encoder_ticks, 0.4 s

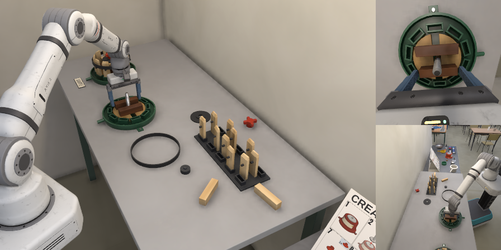R joints -24 59 71 -1 50 -42, 672 269 61, 0 -1 -100, -91 41 0, 104. Torso joints 548. Base. Camera -175 -759 896, 62 51 -60, 62 -78 -2
1776,2715,2861,2042,2620,1573,104,548,0,0,2048

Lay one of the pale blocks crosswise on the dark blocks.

1804,2604,2926,2042,2664,1587,64,548,0,0,2048
